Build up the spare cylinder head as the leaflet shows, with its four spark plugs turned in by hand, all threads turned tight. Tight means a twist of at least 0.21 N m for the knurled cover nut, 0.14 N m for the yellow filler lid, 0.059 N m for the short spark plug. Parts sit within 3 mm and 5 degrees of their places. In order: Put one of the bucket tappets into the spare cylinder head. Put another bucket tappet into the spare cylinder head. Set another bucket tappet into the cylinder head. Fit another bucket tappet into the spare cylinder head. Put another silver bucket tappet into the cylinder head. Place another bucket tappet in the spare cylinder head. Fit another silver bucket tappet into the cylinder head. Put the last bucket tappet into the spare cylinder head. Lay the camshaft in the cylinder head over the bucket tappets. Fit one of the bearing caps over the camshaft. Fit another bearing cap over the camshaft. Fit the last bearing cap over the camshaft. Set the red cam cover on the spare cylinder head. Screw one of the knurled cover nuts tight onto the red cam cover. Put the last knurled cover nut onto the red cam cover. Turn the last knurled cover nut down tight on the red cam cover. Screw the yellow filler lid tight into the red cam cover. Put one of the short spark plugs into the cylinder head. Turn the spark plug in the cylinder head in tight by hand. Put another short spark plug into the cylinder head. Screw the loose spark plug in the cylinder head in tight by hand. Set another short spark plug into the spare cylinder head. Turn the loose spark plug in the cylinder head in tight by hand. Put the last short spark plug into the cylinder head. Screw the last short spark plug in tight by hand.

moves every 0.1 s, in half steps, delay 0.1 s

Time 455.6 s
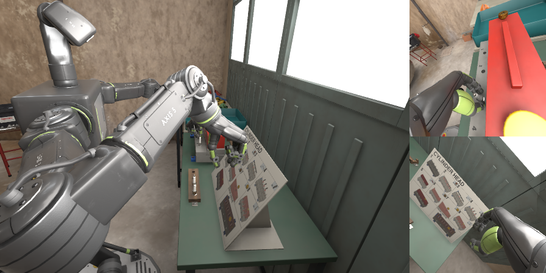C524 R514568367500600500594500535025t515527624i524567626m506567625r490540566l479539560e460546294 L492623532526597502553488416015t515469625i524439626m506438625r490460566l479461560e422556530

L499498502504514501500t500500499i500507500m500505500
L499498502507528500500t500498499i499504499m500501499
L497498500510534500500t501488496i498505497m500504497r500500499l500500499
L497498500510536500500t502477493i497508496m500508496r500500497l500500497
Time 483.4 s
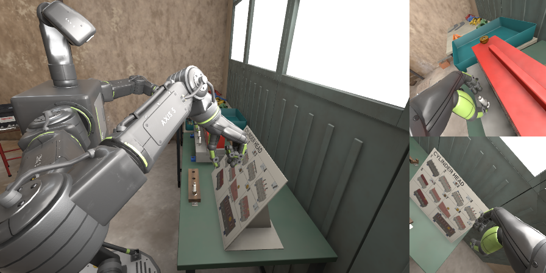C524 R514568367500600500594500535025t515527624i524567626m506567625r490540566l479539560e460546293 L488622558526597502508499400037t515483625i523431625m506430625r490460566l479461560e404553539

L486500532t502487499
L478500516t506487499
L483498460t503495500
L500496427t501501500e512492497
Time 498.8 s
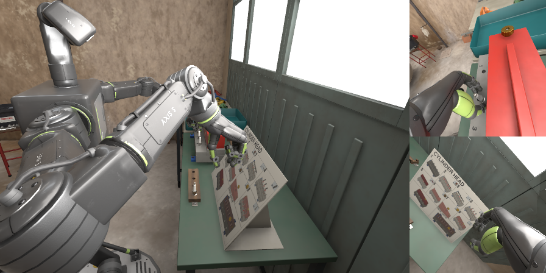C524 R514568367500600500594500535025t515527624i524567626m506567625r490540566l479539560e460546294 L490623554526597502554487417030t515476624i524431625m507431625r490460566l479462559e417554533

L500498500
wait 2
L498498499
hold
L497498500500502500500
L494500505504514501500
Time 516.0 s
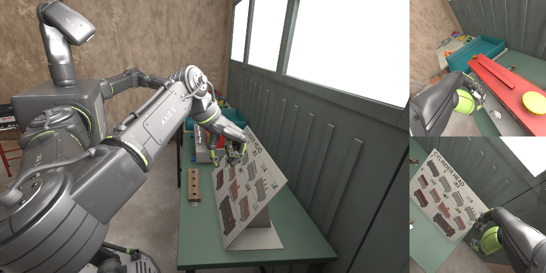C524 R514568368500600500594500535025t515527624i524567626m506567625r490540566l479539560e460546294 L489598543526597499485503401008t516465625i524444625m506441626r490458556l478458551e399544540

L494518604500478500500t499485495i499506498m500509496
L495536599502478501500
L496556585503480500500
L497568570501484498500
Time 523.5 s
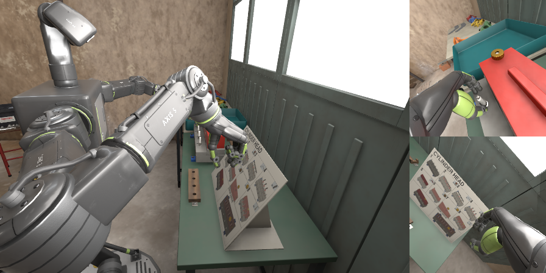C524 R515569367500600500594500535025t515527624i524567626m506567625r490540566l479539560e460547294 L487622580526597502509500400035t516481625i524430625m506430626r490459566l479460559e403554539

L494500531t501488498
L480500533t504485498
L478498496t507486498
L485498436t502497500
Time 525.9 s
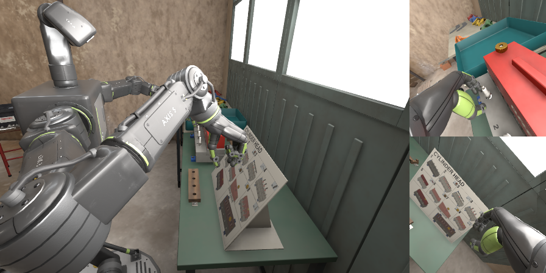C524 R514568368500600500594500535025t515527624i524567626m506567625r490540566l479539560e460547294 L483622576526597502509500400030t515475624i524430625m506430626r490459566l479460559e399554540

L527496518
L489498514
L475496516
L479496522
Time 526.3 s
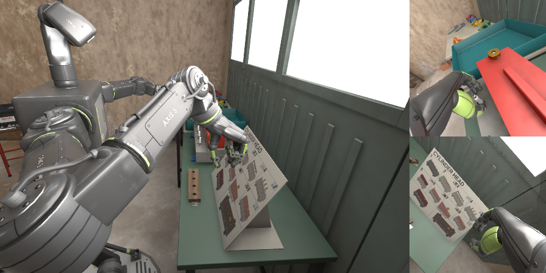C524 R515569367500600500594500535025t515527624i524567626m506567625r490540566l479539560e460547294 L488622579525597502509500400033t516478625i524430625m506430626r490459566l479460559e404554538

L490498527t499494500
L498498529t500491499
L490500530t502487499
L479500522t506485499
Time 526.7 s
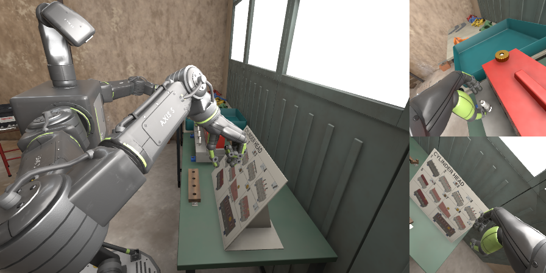C524 R514568367500600500594500535025t515527624i524567626m506567625r490540566l479539560e460547294 L485622583525597502509500400039t510485625i524430625m506430626r490459566l479460559e404554539

L482500471t505492499
L494496425t501501500
L523494447t500504500e522494494
L542496494
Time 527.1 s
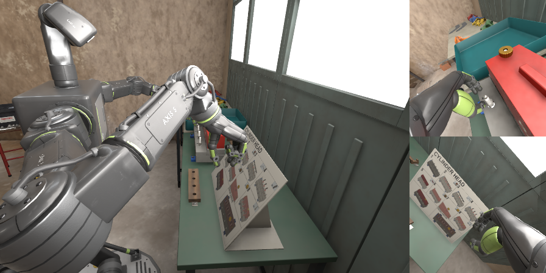C524 R514568368500600500594500535025t515527624i524567626m506567625r490540566l479539560e460547294 L483622579526597502509500400026t516471624i524430625m506430626r490459566l479460559e399554540

L525498516
L492502517
L477498518
L478498523
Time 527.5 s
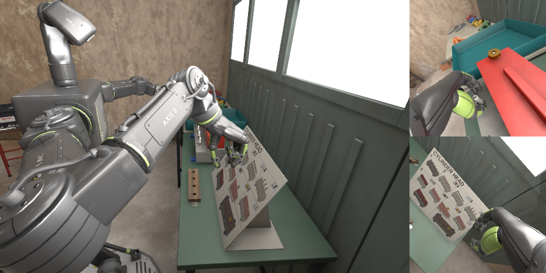C524 R515569367500600500594500535025t515527624i524567626m506567625r490540566l479539560e460546294 L488622579525597502509500400031t515477624i524430625m506430626r490459566l479460559e405554538

L488498526t498495500
L496500529t498490499
L488500533t500486499
L475500526t503482498
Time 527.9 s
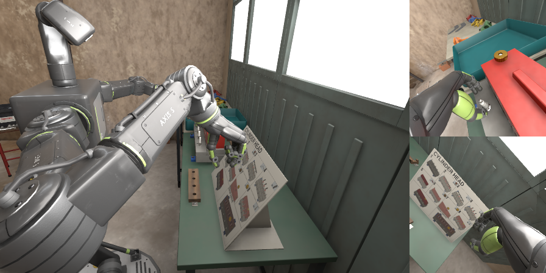C524 R514568367500600500594500535025t515527624i524567626m506567625r490540566l479539560e460546294 L486622583526597502508499400042t512488625i524430625m506430626r490459566l479460559e404555539

L481500476t506485498
L494498428t502498500
L523494450t501504501e519494494
L544494495t500506501e549500485
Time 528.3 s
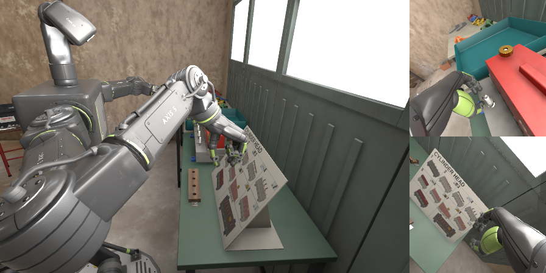C524 R514568368500600500594500535025t515527624i524567626m506567625r490540566l479539560e460546294 L483623581525597502509500400024t515470623i524430625m506430626r490459566l479460559e399554540

L525498514e530504490
L491500516e499500502
L476498519
L478498523
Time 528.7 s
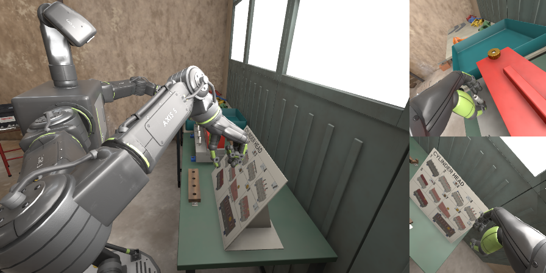C524 R515569367500600500594500535025t515527624i524567626m506567625r490540566l479539560e460547294 L488622579525597502509500400031t516477625i524430625m506430626r490459566l479460559e404554538

L490498527t498494499
L498498529t499490499
L490500530t502486499
L478500523t506485499
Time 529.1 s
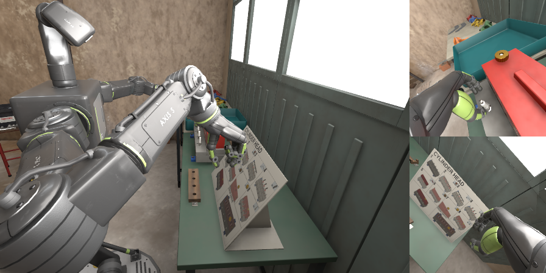C524 R514568367500600500594500535025t515527624i524567626m506567625r490540566l479539560e460547294 L485622583525597502509500400040t509485625i524430625m506430626r490459566l479460559e404554539

L480500473t505491499
L494496425t501501500
L523494447t500504501
L542496494e549498485
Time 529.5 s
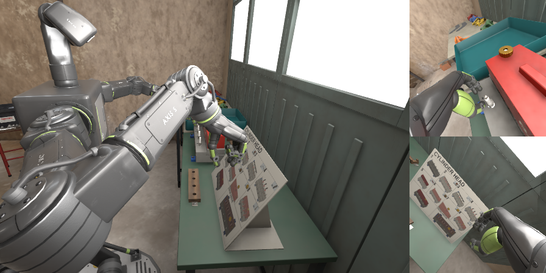C524 R514568368500600500594500535025t515527624i524567626m506567625r490540566l479539560e460547294 L483623581526597502509500400025t515471624i524430625m506430626r490459566l479460559e399554540

L524502515t500503500
L494500518
L477500518
L479496522
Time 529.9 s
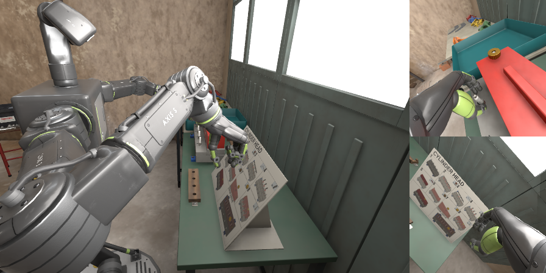C524 R515569367500600500594500535025t515527624i524567626m506567625r490540566l479539560e460546294 L488622579525597502509500400033t516478625i524430625m506430626r490459566l479460559e405554538

L488498526t498494499
L496498529t499490499
L489498532t501486499
L479498524t505485499
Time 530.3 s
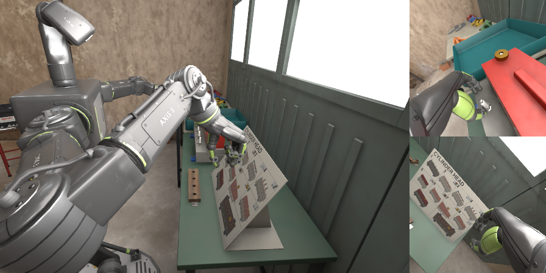C524 R514568367500600500594500535025t515527624i524567626m506567625r490540566l479539560e460546294 L486622582525597502508500400040t512486625i524430625m506430626r490459566l479460559e404554539

L483500472t504491499
L489498424t501500500
L494494438t500504501
L496494475
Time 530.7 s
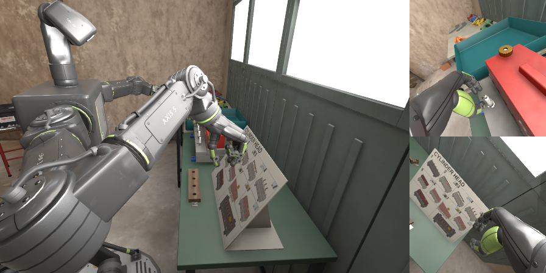C524 R514568368500600500594500535025t515527624i524567626m506567625r490540566l479539560e460546294 L483623579526597502509500400025t515471624i524430625m506430626r490459566l479460559e399554540

hold
hold
hold
hold
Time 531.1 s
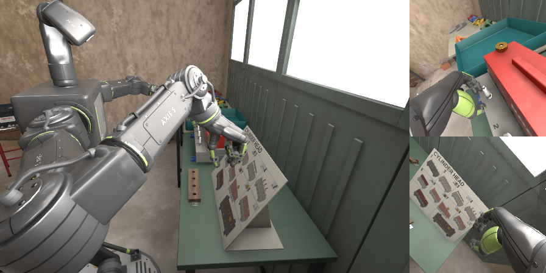C524 R514568368500600500594500535025t515527624i524567626m506567625r490540566l479539560e460546294 L482622575526597502509500400029t515475625i524430625m506430626r490459566l479460559e399554540

L526498509
L546498519e558502483
L527498518
L491496516
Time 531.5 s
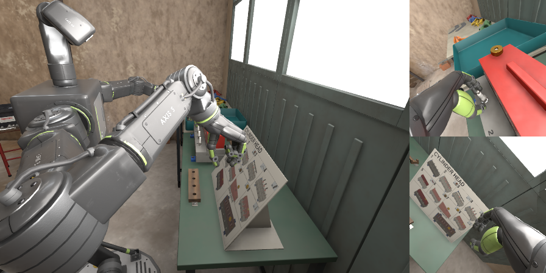C524 R514568368500600500594500535025t515527624i524567626m506567625r490540566l479539560e460546294 L488623578525597502509500400029t515475625i524430625m506430626r490459566l479460559e405554538

L475498516
L479498522t499497499
L490498527
L498498529t500491498
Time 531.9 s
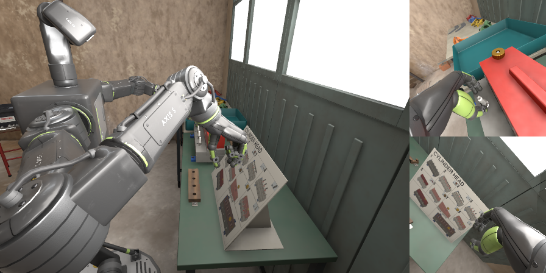C524 R514568367500600500594500535025t515527624i524567626m506567625r490540566l479539560e460546293 L486622581526597502508500400037t515483625i524430625m506430626r490459566l479460559e403554539

L489500532t502486498
L478500523t506483498
L480498473t506488498
L494496425t501500500
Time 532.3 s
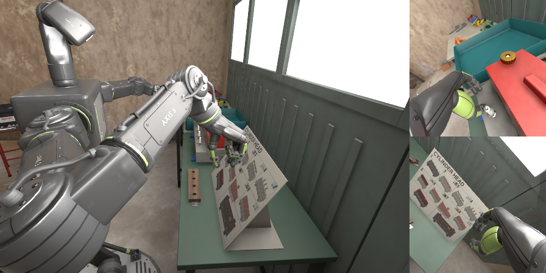C524 R515569368500600500594500535025t515527624i524567626m506567625r490540566l479539560e460546294 L483623586525597502509500400028t514474624i524430625m506430626r490459566l479460559e402555539

L521494448t500504501
L542496494t499506502e546500485
L526500515e531496488
L492498517
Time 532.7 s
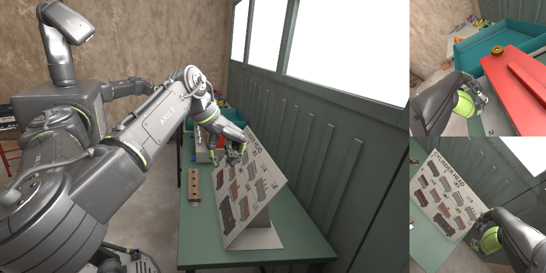C524 R514568367500600500594500535025t515527624i524567626m506567625r490540566l479539560e460547294 L487622578526597502509500400029t515474624i524430625m506430626r490459566l479460559e404554538

L477498518
L479498522
L488498526t499494499
L496500529t499490498
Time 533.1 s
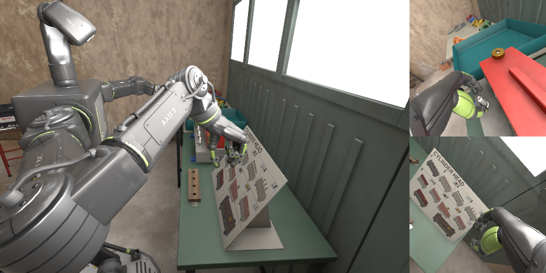C524 R514569367500600500594500535025t515527624i524567626m506567625r490540566l479539560e460546294 L487622580526597502508500400036t516482625i524430625m506430626r490459566l479460559e403554539

L489500532t501486498
L478500523t505483498
L480500473t505490499
L494498428t502500500
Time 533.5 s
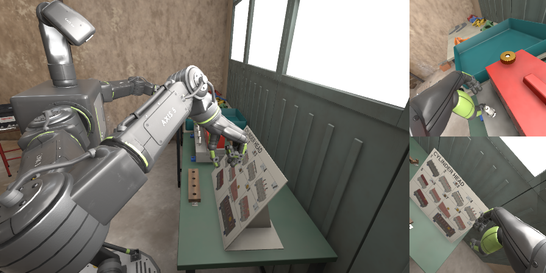C524 R515569368500600500594500535025t515527624i524567626m506567625r490540566l479539560e460546294 L484623586525597502509500400028t514474624i524430625m506430626r490459566l479460559e402555539

L524494448t500504501
L543496493t500505501
L525500514
L492500517
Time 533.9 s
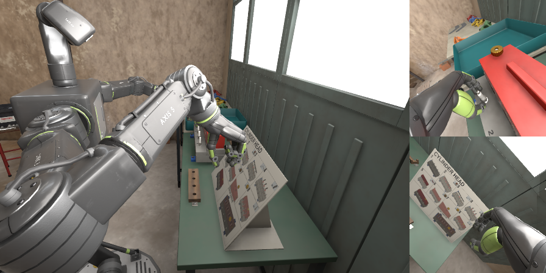C524 R514568367500600500594500535025t515527624i524567626m506567625r490540566l479539560e460546294 L487622578526597502509500400029t515474624i524430625m506430626r490459566l479460559e404555538

L476498519e484490505
L478496523t498498500e488494503
L488498526e503500500
L496500529t498490499
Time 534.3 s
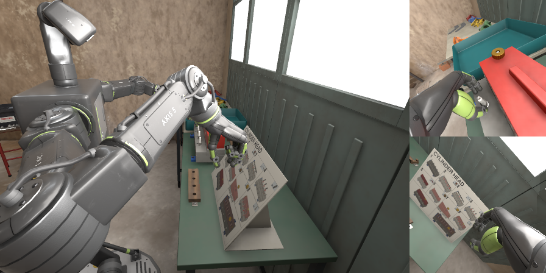C524 R514568367500600500594500535025t515527624i524567626m506567625r490540566l479539560e460546294 L486622581526597502508500400038t516483625i524430625m506430626r490459566l479460559e403554539

L489500532t500486498
L476500525t504483498
L481498476t506488498
L494496428t502500500
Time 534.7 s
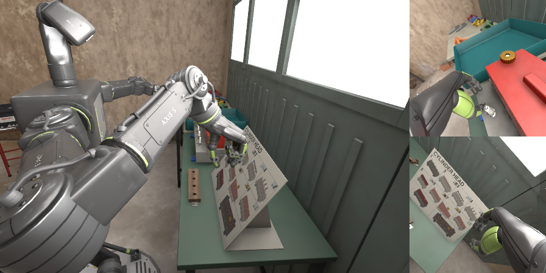C524 R514568367500600500594500535025t515527624i524567626m506567625r490540566l479539560e460546294 L484623586525597502509500400031t512476624i524430625m506430626r490459566l479460559e402554539

L523496447t501504501
L542496494t500505501
L525500514t500503501
L492500517
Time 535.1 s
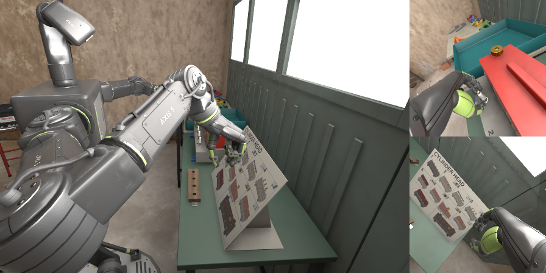C524 R514568368500600500594500535025t515527624i524567626m506567625r490540566l479539560e460546294 L486622577526597503509500400028t515473624i524430625m506430626r490459566l479460559e404555538

L477498520
L478498523
L488498526t498494499
L498498529t499491498
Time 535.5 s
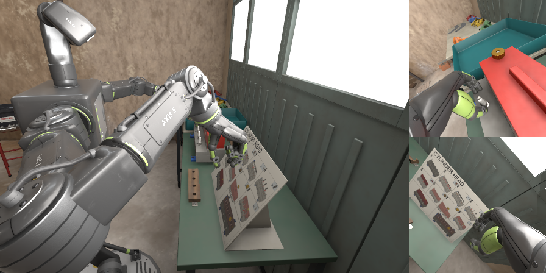C524 R514568367500600500594500535025t515527624i524567626m506567625r490540566l479539560e460546294 L486623581526597502509500400038t516483625i524430625m506430626r490459566l479460559e403555539

L489500532t501487498
L478500523t506485498
L480500473t505491499e477488508
L489496424t502500501
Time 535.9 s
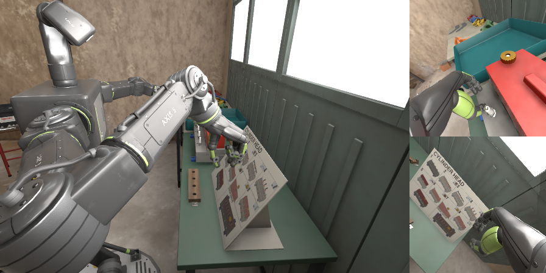C524 R515569368500600500594500535025t515527624i524567626m506567625r490540566l479539560e460546294 L483623586525597502509500400028t514474624i524430625m506430626r490459566l479460559e402555539

L495494436t500504501
hold
hold
hold
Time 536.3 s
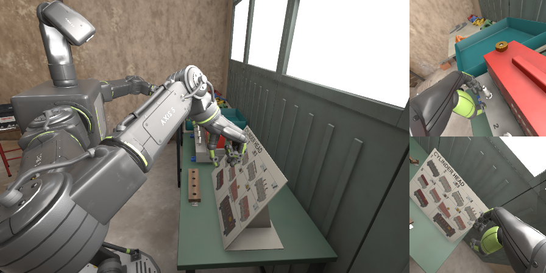C524 R514568367500600500594500535025t515527624i524567626m506567625r490540566l479539560e460546294 L482623575526597503509500400028t515474624i524430625m506430626r490459566l479460559e399554540

hold
hold
L524496508
L544496518
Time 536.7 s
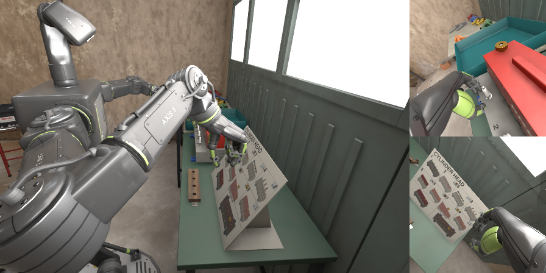C524 R514568368500600500594500535025t515527624i524567626m506567625r490540566l479539560e460546294 L482623576526597502509500400030t515475624i524430625m506430626r490459566l479460559e399554540

L525498516
L491498516
L477498518
L479498522
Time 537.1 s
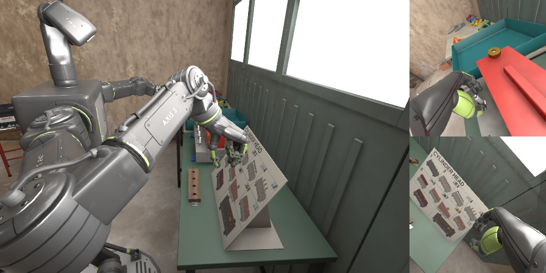C524 R515569367500600500594500535025t515527624i524567626m506567625r490540566l479539560e460546294 L488623579525597502509500400032t515477624i524430625m506430626r490459566l479460559e404555538

L491498526t499494499
L498498529t500491499
L490500530t503488499
L480500520t506488499
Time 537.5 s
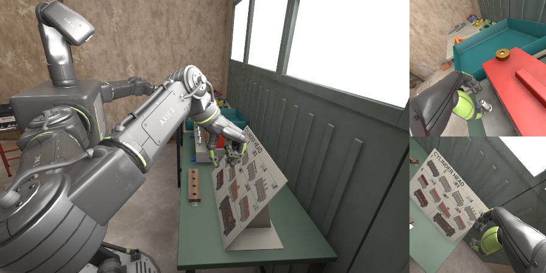C524 R514568367500600500594500535025t515527624i524567626m506567625r490540566l479539560e460546294 L485623583525597502509500400037t510482624i524430625m506430626r490459566l479460559e403555539

L480498470t503495500e477486508
L494494425t501501500
L523494447t500504501
L544498495
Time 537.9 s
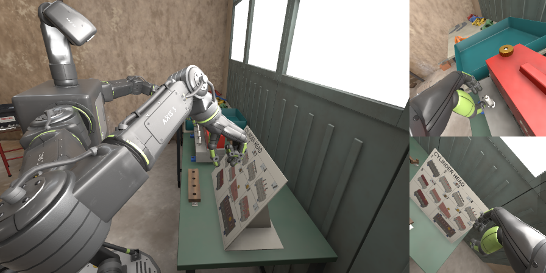C524 R514568368500600500594500535025t515527624i524567626m506567625r490540566l479539560e460546294 L483623581526597502509500400026t516471624i524430625m506430626r490459566l479460559e400553540

L525500516
L492500517
L477498518
L477498520t498498499
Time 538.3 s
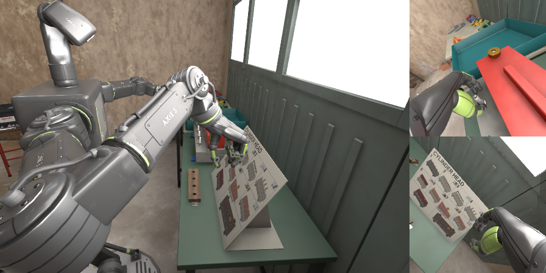C524 R515569367500600500594500535025t515527624i524567626m506567625r490540566l479539560e460546294 L488623579525597502509500400032t517478625i524430625m506430626r490459566l479460559e404554538

L488498526t497494499
L497498530500500500500t498490498
L489500532t501487498
L478500523t505485498
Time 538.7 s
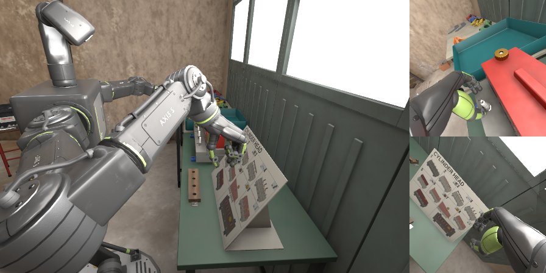C524 R514568367500600500594500535025t515527624i524567626m506567625r490540566l479539560e460546294 L485623583525597502508499400039t510485625i524430625m506430626r490459566l479460559e404555539

L480498473t504493499
L494496425t501501501e484486505
L523494447t501504501e519494494
L542496494t500504501e546502485
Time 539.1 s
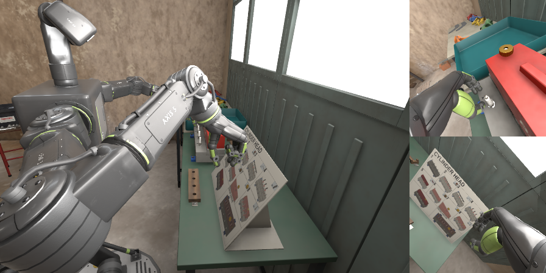C524 R514568368500600500594500535025t515527624i524567626m506567625r490540566l479539560e460546294 L483623579526597502508500400026t515472623i524430625m506430626r490459566l479460559e399554540

L524500515e530504490
L492500517
L478498519
L478498523
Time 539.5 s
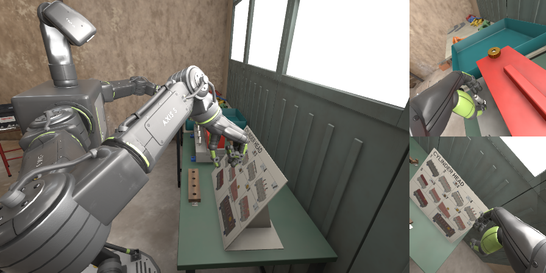C524 R515569367500600500594500535025t515527624i524567626m506567625r490540566l479539560e460546294 L488623579526597502508500400033t516478625i524430625m506430626r490459566l479460559e404554538

L488500526t499494499
L497500528t500491499
L490500530t502488499
L480498520t505488499
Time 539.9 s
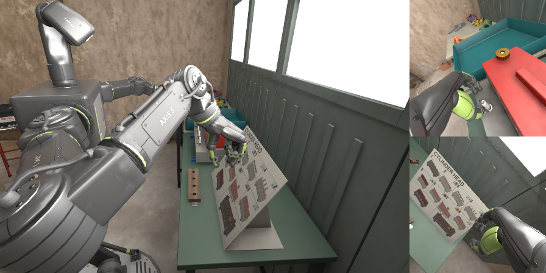C524 R514568367500600500594500535025t515527624i524567626m506567625r490540566l479539560e460546294 L485623583525597502508499400038t511483625i524430625m506430626r490459566l479460559e403555539

L482498471t504494499
L495494426t501501500
L523494447t500504501
L542496497
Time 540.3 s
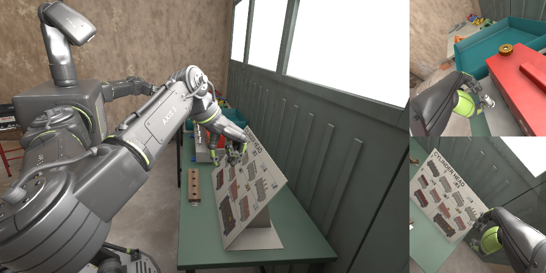C524 R514568368500600500594500535025t515527624i524567626m506567625r490540566l479539560e460546294 L483623579526597502508500400026t516472624i524430625m506430626r490459566l479460559e399554540

L525500516
L492500517t500501500
L477498518
L478498523500498500500t499497499e493492502
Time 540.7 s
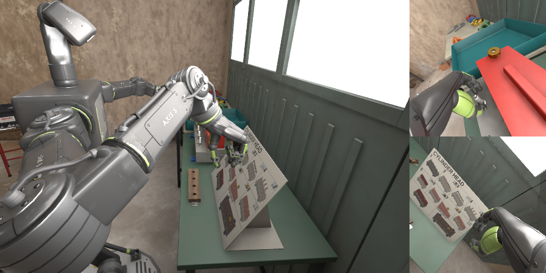C524 R515569367500600500594500535025t515527624i524567626m506567625r490540566l479539560e460546294 L488623579526597502508500400033t516479625i524430625m506430626r490459566l479460559e404555538

L488500526497486500500t499494499
L495500526494474501500t500490499
L481502528493468500500t501485498
L466502525493466500500t504481498
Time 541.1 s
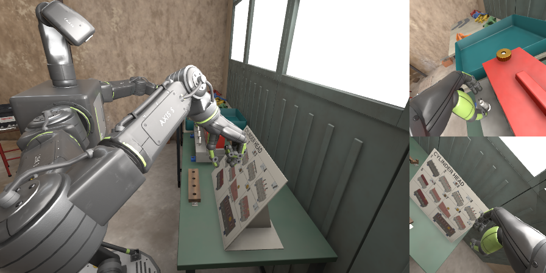C524 R514568367500600500594500534025t515527624i524567626m506567625r490540566l479539560e460546294 L486623582525597501517497402043t511489625i524430625m506430626r490459566l479460559e406555538

L465502484493466500500t505476497
L485500436491468498500t506482497
L522494444491468498500t501500500
L549490482493470500500t500506502
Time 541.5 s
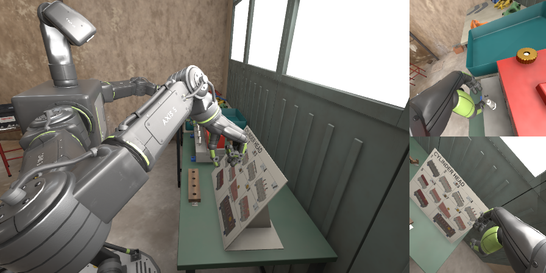C524 R514568368500600500594500535025t515527624i524567626m506567625r490540566l479539560e460546294 L481624579526597502540491409023t515468623i524430625m506430626r490459566l479460559e406555538

L538494496496482499500t499508502
L514498498t500505501
Lt500502500
L494496501500500500500
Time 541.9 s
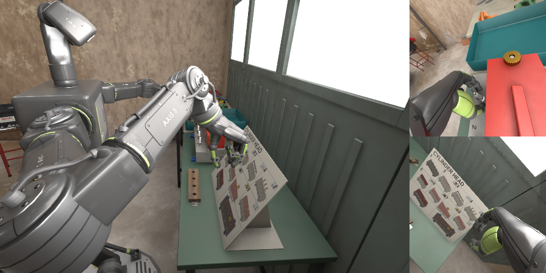C524 R515569367500600500594500535025t515527624i524567626m506567625r490540566l479539560e460546294 L488623576526597502553488416029t515475624i524430625m506430626r490459566l479460559e417556533

hold
Lt500496500i500504500m500506499
L500498500
L499498502t500496500
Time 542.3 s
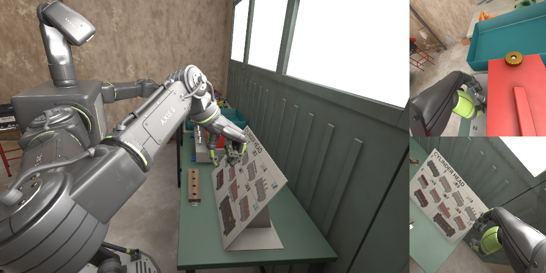C524 R514568368500600500594500535025t515527624i524567626m506567625r490540566l479539560e460546294 L488623576526597502553488416030t515476624i524430625m506430626r490459566l479460559e417556533

Lt500496500i500504500m500505500
Li500504500
Lt500497500m500504500
L497496500500502500500t500497500i500504500m500505500
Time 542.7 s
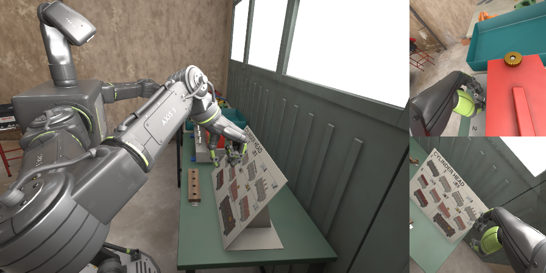C524 R514568368500600500594500535025t515527624i524567626m506567625r490540566l479539560e460546294 L488623577526597502553488416017t515470624i524436625m506438625r490459566l479460559e417556533

L497496500504516501500t500496500i500504500
L498498499507528500500t500501500i500504500m500500501e476492512
L497498498510534500500i500504500m500499500
L498498499510536500500i500504501
